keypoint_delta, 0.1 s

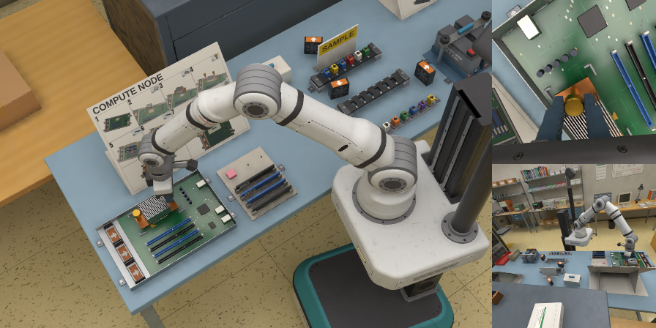R -313 1485 855, 0 100 0, 12 0 -99, 23. Base. Camera 1558, -5 84 54, 100 6 0

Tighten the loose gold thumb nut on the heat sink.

R500500499498501514502501484 B500500500
